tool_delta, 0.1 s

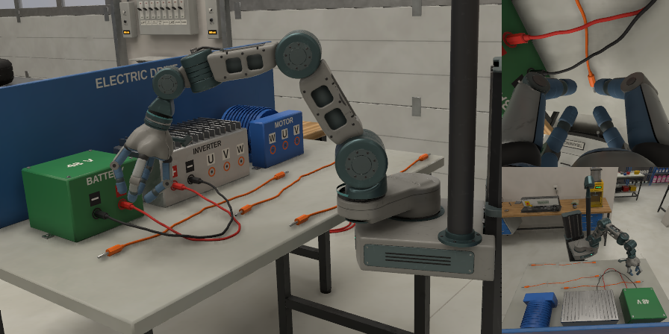R -289 446 1451, -38 93 -3, -6 -6 -100, 41, tips 0 -30 157, 30 0 157, 0 30 157, -30 0 157. Base. Camera 1431, -2 27 96, 100 6 0

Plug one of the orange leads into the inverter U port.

R491527512499500482499t500500500i499500500m500500500r500500500 B500500500
